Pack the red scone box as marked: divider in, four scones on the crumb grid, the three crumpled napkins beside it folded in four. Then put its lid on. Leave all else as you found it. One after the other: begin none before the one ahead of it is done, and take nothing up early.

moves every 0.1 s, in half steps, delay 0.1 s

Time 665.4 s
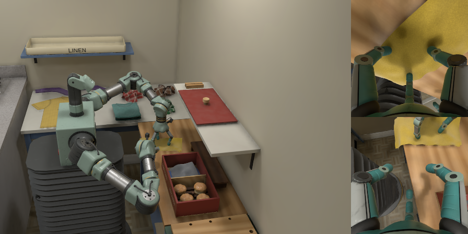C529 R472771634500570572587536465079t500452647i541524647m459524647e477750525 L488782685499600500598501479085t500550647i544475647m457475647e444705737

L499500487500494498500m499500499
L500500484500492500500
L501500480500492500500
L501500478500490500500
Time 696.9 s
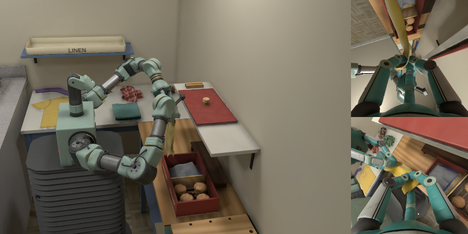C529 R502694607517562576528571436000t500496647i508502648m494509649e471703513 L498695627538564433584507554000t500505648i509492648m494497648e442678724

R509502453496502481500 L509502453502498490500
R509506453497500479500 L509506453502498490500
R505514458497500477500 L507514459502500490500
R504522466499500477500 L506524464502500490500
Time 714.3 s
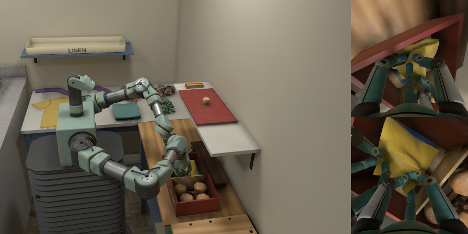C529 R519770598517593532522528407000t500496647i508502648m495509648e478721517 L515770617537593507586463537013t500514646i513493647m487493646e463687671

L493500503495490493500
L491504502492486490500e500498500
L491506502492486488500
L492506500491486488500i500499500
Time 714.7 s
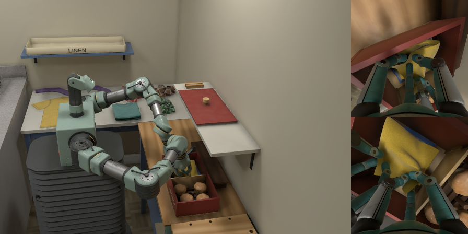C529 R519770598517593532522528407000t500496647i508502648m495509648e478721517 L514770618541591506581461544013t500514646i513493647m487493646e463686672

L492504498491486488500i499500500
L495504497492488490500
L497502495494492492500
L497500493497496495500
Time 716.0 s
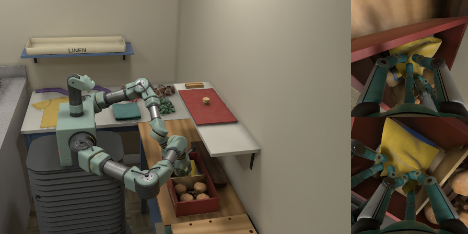C529 R519770598517593532522528407000t500496647i508502648m495509648e478721517 L515771614547588505574458552013t500514646i513493647m487493646e463687670

L500496502494504499500t500504500i504498500m496498500
L500494500490506498500t500505500i505497500m495497500
L502494500484510496500t500505500
L502494500482512496500
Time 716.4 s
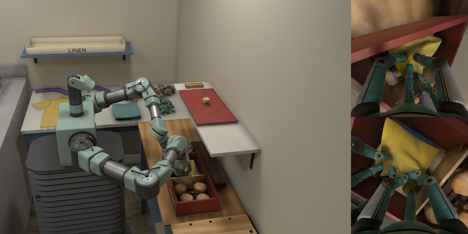C529 R519770598517593532522528407000t500496647i508502648m495509648e478721517 L515771614547588501575459552021t500518646i516491647m484491646e463687671

L502496502482514496500
L499496504482512496500
L497496503482512496500
L495496503484510496500
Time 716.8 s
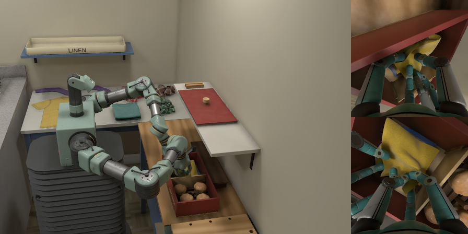C529 R519770598517593532522528407000t500496647i508502648m495509648e478721517 L515771614549587488578463550024t500520646i517490647m482490646e464689679

hold
hold
hold
hold
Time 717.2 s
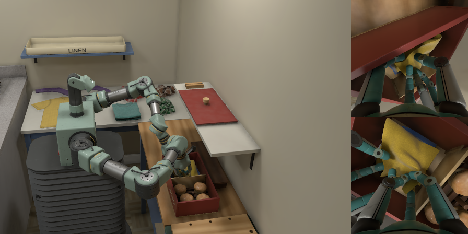C529 R519770598517593532522528407000t500496647i508502648m495509648e477721517 L515771614549585482580464549024t500520646i517490647m482490646e464691685

hold
L498498502505506495500
L498500500512512491500
L498500498519518488500
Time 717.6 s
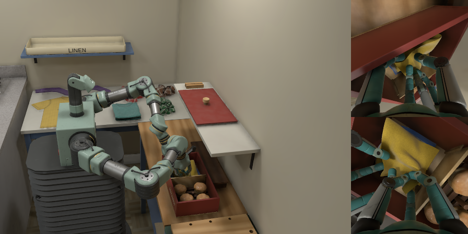C529 R519770598517593532522528406000t500496647i508502648m495509648e478721517 L515771614551585483580462546024t500520646i517490647m482490646e464690684

L501502496524518487500
L505500497523518489500
L509500498519514490500
L510498500513510495500
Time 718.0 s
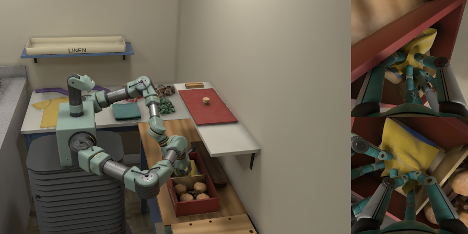C529 R519770598517593532522528407000t500496647i508502648m495509648e478721517 L516771613554583488581452533024t500520646i517490647m482490646e464688680

L512498503507506495500
L510498502
L508498502502502498500
L504496501
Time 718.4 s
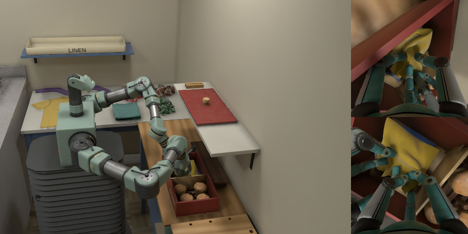C529 R519770598517593532522528407000t500496647i508502648m495509648e478721517 L518771613556582489581448528024t500520646i517490647m482490646e464688677

L502496502
hold
hold
L495498503502502502500t500495500i495503500m504502500
L493500503505502505500
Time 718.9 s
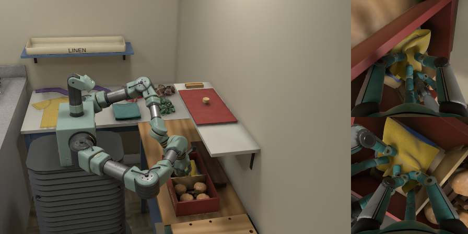C529 R519770598517593532522528407000t500496647i508502648m495509648e478721517 L519771613556583490581449527023t500519646i517490647m483490646e464688677

L493502503510504509500t500495500m504502500e498496481
L493504503512506511500t500495500i495503500m504503500
L496502501514508511500t500495500i495503500m504503500
L493502503513508513500t500495500i495503500m504503500
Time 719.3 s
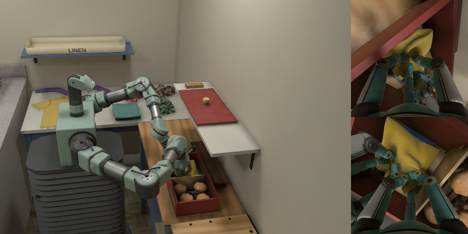C529 R519770598517593532522528407000t500496647i508502648m495509648e478721517 L518772614550586494585452521010t500512647i511494647m488493647e463687674

L493502503512506511500t500495500i495503499m505502500
L493502505508506508500t500495500i495503499m505502500
L493500503505504505500t500495500i494503499m505502500
Lt500494500i494504499m505503500
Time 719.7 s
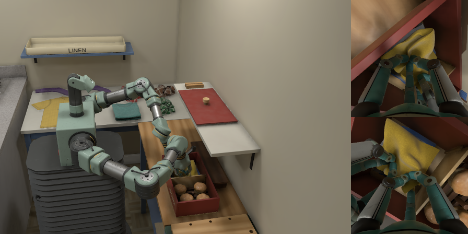C529 R519770598517593532522528407000t500496647i508502648m495509648e478721517 L517773614545589497588455515003t500508648i509494648m492496647e463687672

Lt500493499i497502498m506503499
L498498502t500492499m507504499
Lt500495498i493505497m504502498
Lt500489494i485510492m512506493
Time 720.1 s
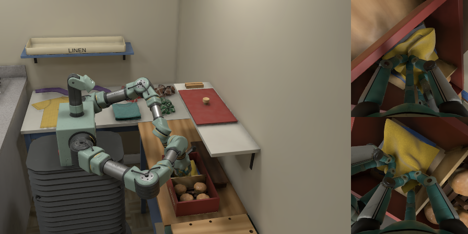C529 R519770598517593532522528407000t500496647i508502648m495509648e478721517 L517773614545589497589456514001t500506649i510493649m494497649e463687672

Lt500483490i477515486m520511486
Lt500478487i473517481m525514482
Lt500479487
hold
hold
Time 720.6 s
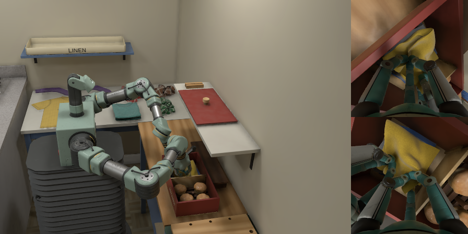C529 R519770598517593532522528407000t500496647i508502648m495509648e478721517 L517773614545589497589456515000t500506649i508493649m494498648e463687672

R498494502 L499494504500498500500
R500492502 L499490506498496500500
R500490502500500498500 L502482509496494499500m524513482
R502488500 L502478509496492501500
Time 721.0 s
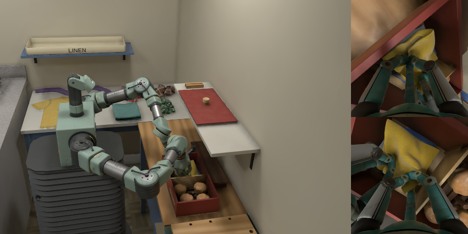C529 R520769598517593532522528407000t500496647i508502648m495509648e478721517 L517773615545589498588456516000t500506649i508493649m494498648e463687672

R502486500503498497500 L504476511496490501500
R504484501503498497500 L504476511495490503500
R504486501503498497500 L506476512494490501500
R503486503503500497500 L506476512494490501500
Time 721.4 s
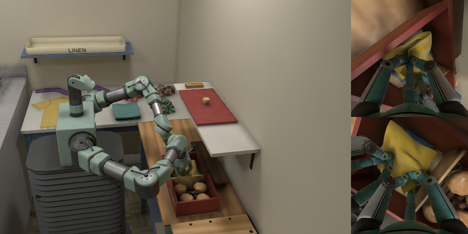C529 R521767598519592533524529407000t500496647i508502648m495509648e477720517 L519769616544590497588458523000t500506649i508493649m494498648e463685675

R502488502503500497500 L504480511496490501500
R500490502 L502482509496492501500
hold
hold
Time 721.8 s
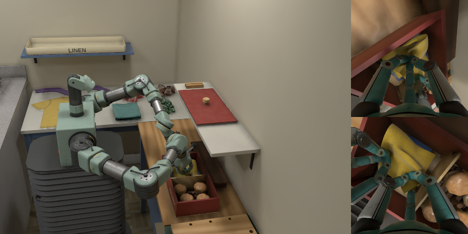C529 R521766598520592535524530408000t500496647i508502648m495509648e477720516 L520766618544590497587459528000t500506649i508493649m494498648e462684676

R498496502 L498496502500500500500
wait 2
R502492502500500498500 L499494504
R503488503501500496500 L503490505496498499500
R509482504504500493500 L506484508494496499500
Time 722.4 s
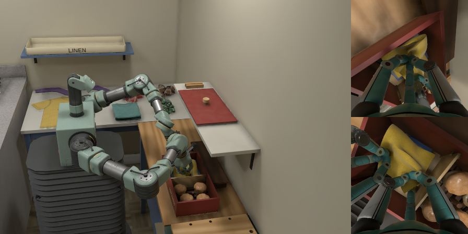C529 R522765598521591535524530408000t500496647i508502648m495509648e477720516 L520765618544590497587459528000t500506649i508493649m494497648e462684676

R511478505506498491500 L510480510490494500500
R516474504509498490500 L511476513488494499500
R516470504511498488500 L513474515484494498500
R518470504511498486500m528478475 L512472517481494496500
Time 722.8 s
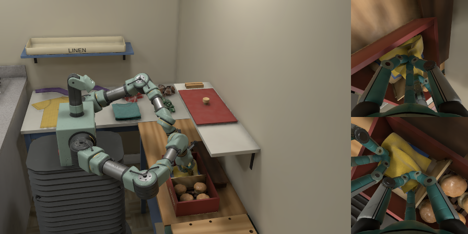C529 R525761599525588539527532409000t500496647i508502648m495509648e476720515 L522762619544589492585461534000t500506649i508493649m494497648e462684681

R516468504513498487500 L511472517479494493500
R516470504513496487500 L509472516477494491500
R514472503513496487500 L505476513478496489500
R509474504515496487500 L501476513478498489500
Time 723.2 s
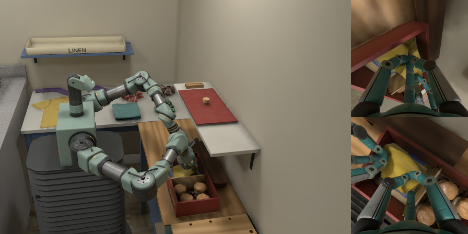C529 R528757600531583546531537413000t500496647i508502648m495509648e474721513 L525757622549586483582462542000t500506649i508493649m494497648e461684689

R505474503515496487500 L497476512478498489500
R502472502515496487500 L495476513476500488500
R502472502515496487500 L495478511476500490500e492514552
R500472502517496488500 L495478511476502490500e492518552
